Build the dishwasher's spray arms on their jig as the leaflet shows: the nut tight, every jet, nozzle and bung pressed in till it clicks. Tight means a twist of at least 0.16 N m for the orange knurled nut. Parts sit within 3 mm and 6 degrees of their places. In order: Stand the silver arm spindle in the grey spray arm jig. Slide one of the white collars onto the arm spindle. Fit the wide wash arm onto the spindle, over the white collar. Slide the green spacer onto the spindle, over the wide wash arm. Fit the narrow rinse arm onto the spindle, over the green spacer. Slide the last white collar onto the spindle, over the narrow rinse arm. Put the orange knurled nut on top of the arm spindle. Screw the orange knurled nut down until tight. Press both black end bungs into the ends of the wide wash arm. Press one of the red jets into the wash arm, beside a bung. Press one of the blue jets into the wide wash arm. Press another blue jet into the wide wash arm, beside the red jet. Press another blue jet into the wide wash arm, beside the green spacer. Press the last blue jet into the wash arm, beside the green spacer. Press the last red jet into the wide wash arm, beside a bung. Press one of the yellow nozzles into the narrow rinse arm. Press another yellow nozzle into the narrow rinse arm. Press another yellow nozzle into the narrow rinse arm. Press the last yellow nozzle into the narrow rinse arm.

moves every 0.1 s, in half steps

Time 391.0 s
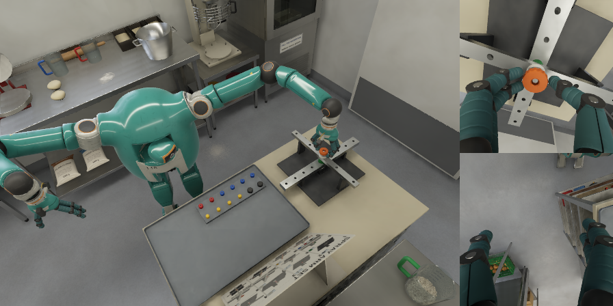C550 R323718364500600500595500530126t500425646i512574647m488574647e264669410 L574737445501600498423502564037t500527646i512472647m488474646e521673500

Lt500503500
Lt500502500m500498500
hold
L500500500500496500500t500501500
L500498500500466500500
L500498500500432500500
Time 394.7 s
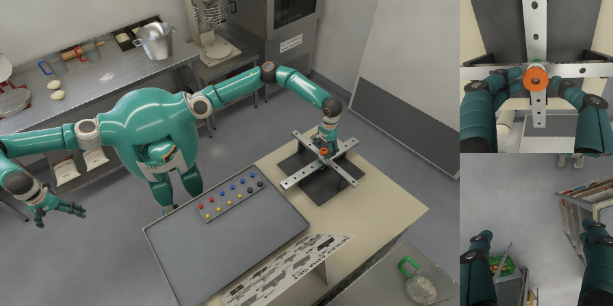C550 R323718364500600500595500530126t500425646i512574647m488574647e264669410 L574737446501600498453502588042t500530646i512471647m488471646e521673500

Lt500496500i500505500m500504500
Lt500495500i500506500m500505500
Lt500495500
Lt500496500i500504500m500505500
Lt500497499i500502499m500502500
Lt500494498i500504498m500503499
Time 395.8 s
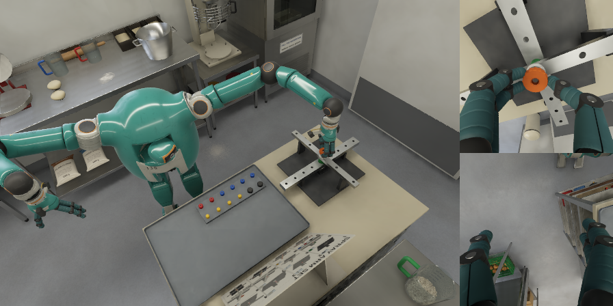C550 R323718364500600500595500530126t500425646i512574647m488574647e264669410 L574737446500600498496502600029t500524645i512478646m488477646e521674499

L502500499501616497500i500507498
L502500499499616498500t500490497m500507498
L502500499500616500500i500508498
L501500497502616499500
L501500497501618497500
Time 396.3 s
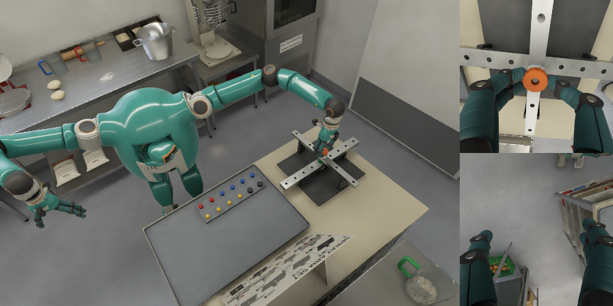C550 R323718364500600500595500530126t500425646i512574647m488574647e264669410 L574737445498600499587502549029t500524645i512478646m488477646e522676498

L501500497499616498500m500507498
L499500498502616499500
L499500498502616499500e501500495
L499500498500616500500
L499500498499616498500
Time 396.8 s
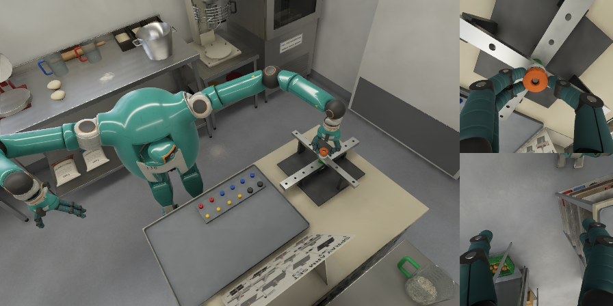C550 R323718364500600500595500530126t500425646i512574647m488574647e264669410 L574737445498600501583503445029t500524645i512478646m488477646e523677497

L497500499499616498500
L497500499499616498500
L497500499502616499500
L497500499502616499500
L498500501500616500500
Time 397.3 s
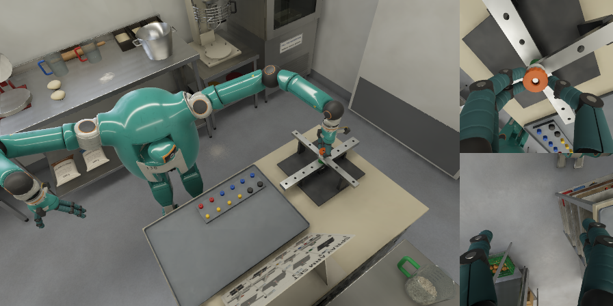C550 R323718364500600500595500530126t500425646i512574647m488574647e264669410 L574738445500600503489503401029t500524645i512478646m488477646e522676497

L498500501500616500500
L498500501499616498500
L498500501499616498500
L499500503500616500500
L501500502500616500500
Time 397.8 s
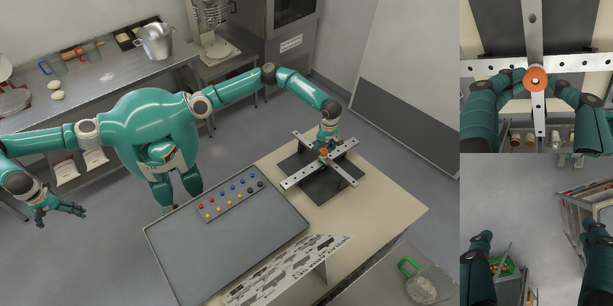C550 R323718364500600500595500530126t500425646i512574647m488574647e264669410 L574738445502600501406502465029t500524645i512478646m488477646e522674499

L501500502500616500500
L501500502502614499500
L501500502502602499500
L501500502500584500500
L500500500500548500500
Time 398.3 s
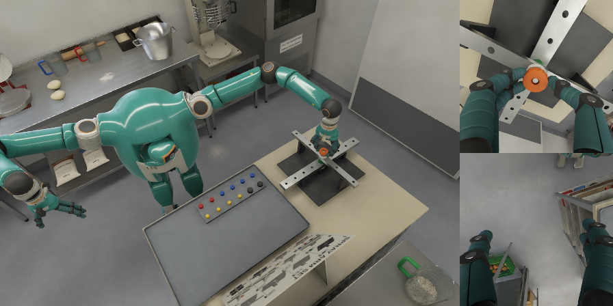C550 R323718364500600500595500530126t500425646i512574647m488574647e264669410 L574738445501600499419502558029t500524645i512478646m488477646e521674500

L500500500
L500500500500502500500
hold
Lt500492498i500506499m500506499
Lt500497499i500502499m500502499
Lt500501500i500499500m500499500
Lt500502500i500498500m500498500
Lt500503500i500497500m500497500
Lt500504500i500496500m500496500
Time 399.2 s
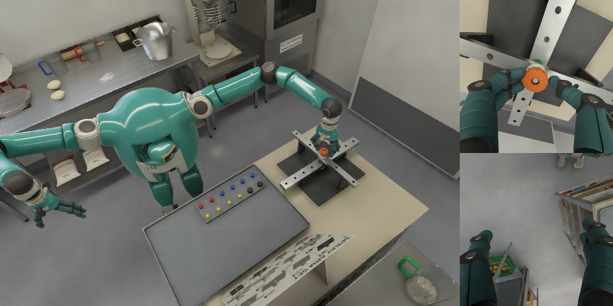C550 R323718364500600500595500530126t500425646i512574647m488574647e264669410 L574738445501600499423502564034t500527646i512475647m488475646e521674500

Lt500504500i500495500m500496500
hold
hold
hold
L500500500500494500500
L500500500500466500500
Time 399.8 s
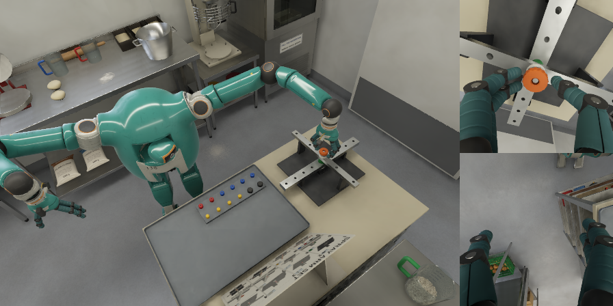C550 R323718364500600500595500530126t500425646i512574647m488574647e264669410 L574738445501600499422502562042t500530646i512471647m488471646e521674500

L499500498500434500500
L499500498498408501500
L499500498498392501500
L499500498500384500500
L501500497500384500500
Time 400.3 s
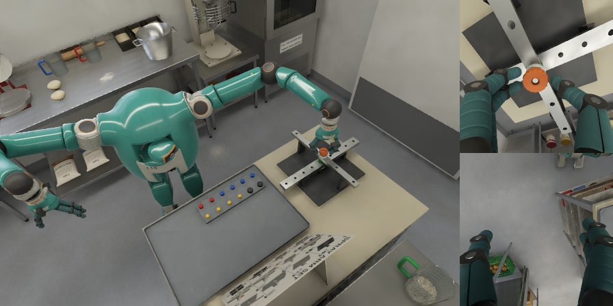C550 R323718364500600500595500530126t500425646i512574647m488574647e264669410 L574738445502600500402502480042t500530646i512471647m488471646e521674499

L502500499501384502500
L502500499499384503500
L502500499498384501500
L502500499500384500500
L502500499500384500500
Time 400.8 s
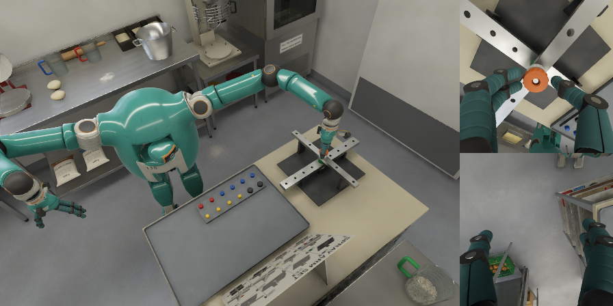C550 R323718364500600500595500530126t500425646i512574647m488574647e264669410 L574738445501600502473502404042t500530646i512471647m488471646e522676498

L502500499500384500500
L500500500501384502500e500498496
L500500500499384503500
L503498501500384500500
L502502503500386500500
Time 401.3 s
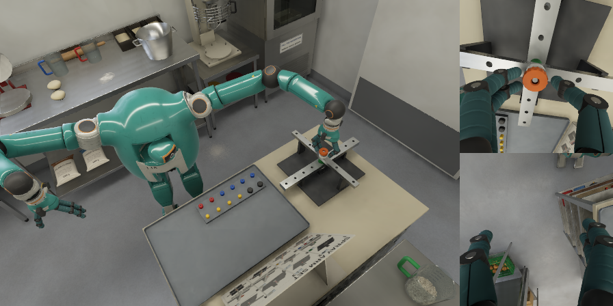C550 R323718364500600500595500530126t500425646i512574647m488574647e264669410 L574738445498600502573502432042t500530646i512471647m488471646e523677497

L501500502500384500500
L499500503501384502500
L498500501499384503500
L501500502498384501500
L501500502500384500500
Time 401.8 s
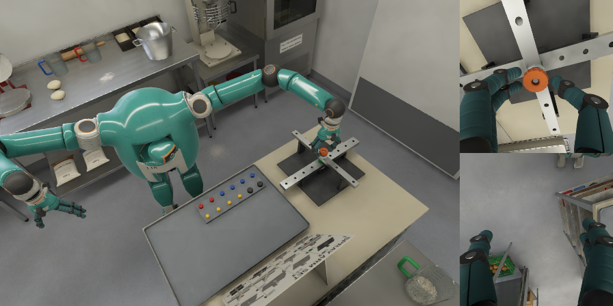C550 R323718364500600500595500530126t500425646i512574647m488574647e264669410 L574738445498600499594502534042t500530646i512471647m488471646e522676498

L498500501500384500500
L498500501501384502500
L498500501499384503500
L498500501498386501500
L498500501500388500500
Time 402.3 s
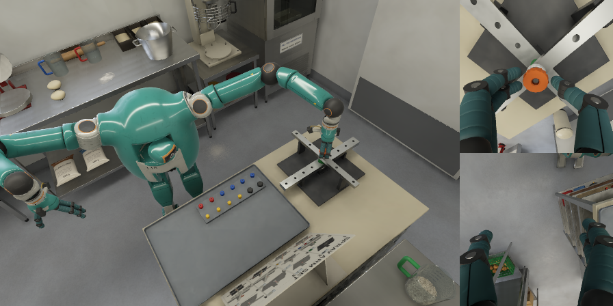C550 R323718364500600500595500530126t500425646i512574647m488574647e264669410 L574738446500600498513502599042t500530646i512471647m488471646e521674499

L497500499500398500500
L500500500500416500500
L500500500500452500500
L500500500
L500500500500498500500
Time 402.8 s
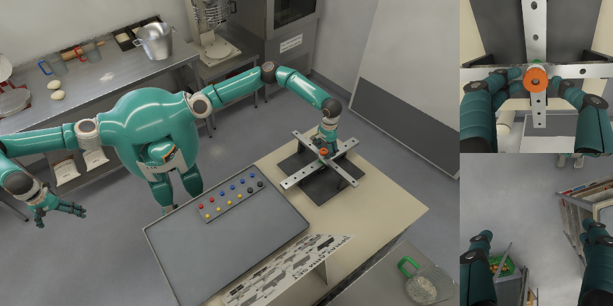C550 R323718364500600500595500530126t500425646i512574647m488574647e264669410 L574738446501600498454502589042t500530646i512471647m488471646e521673500

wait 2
Lt500496500i500504500m500504500
Lt500495500i500505500
Lt500495500i500505500m500504500
Lt500496500i500505500m500504500
Lt500497499i500502500m500502500
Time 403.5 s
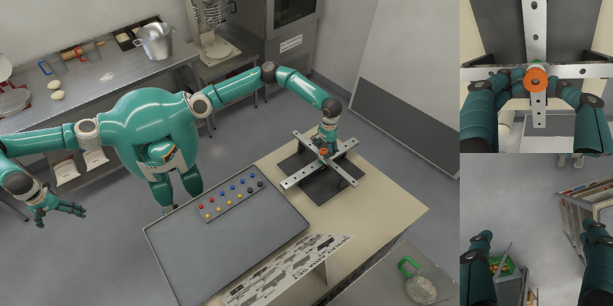C550 R323718364500600500595500530126t500425646i512574647m488574647e264669410 L574738446501600498453502588031t500524645i512476647m488476646e521673500

Lt500494498i500505499m500504499
Lt500490497i500508498m500507498
Lt500490497
L500498500500506500500t500489497i500509497m500507498
L500498500500534500500m500507498
L502500499500568500500
L502500499500594500500
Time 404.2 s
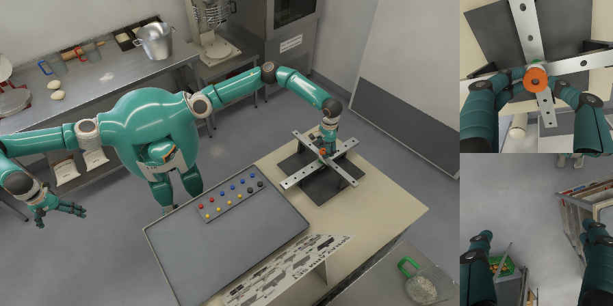C550 R323718364500600500595500530126t500425646i512574647m488574647e264669410 L574738446500600498478502598028t500523645i512477646m488478646e521674499

L502498499500608500500
L502500499500614500500
L502500499499616498500
L502498499499616498500
L502498499501616497500
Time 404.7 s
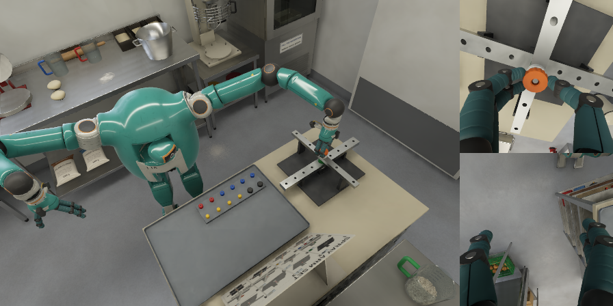C550 R323718364500600500595500530126t500425646i512574647m488574647e264669410 L574738445498600498574502567028t500523645i512477646m488478646e522675498

L501500497502616499500
L499500498502616499500
L499500498500618500500
L499500498500618500500
L499500498499616498500
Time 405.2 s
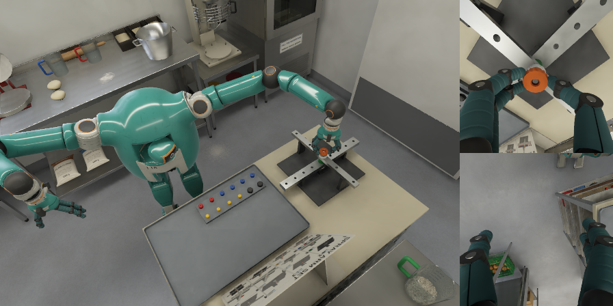C550 R323718364500600500595500530126t500425646i512574647m488574647e264669410 L574738445498600501593503464028t500523645i512477646m488478646e523677497

L499500498499616498500
L499498498502616499500
L499500498502616499500
L497500499499616498500
L498498501499618498500
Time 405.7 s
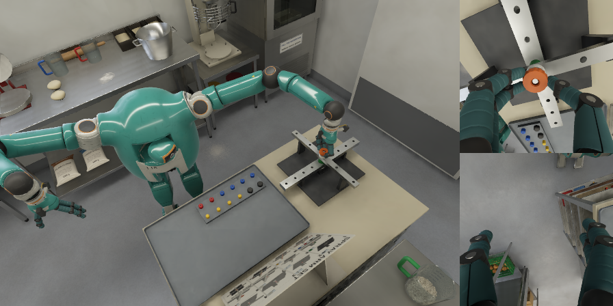C550 R323718364500600500595500530126t500425646i512574647m488574647e264669410 L574738445500600502510502401028t500523645i512477646m488478646e523677498

L498498501500616500500
L498500501500616500500
L498500501500616500500
L498500501499616498500
L498500501499616498500
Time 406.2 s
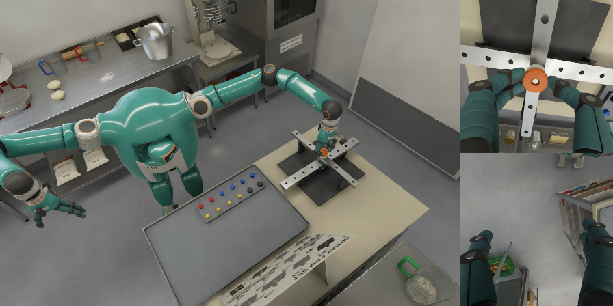C550 R323718364500600500595500530126t500425646i512574647m488574647e264669410 L574738445502600501416502446028t500523645i512477646m488478646e522675499

L501498502502616499500
L501498502502616499500
L501500502500614500500
L501500502499602498500
L500498500499584498500
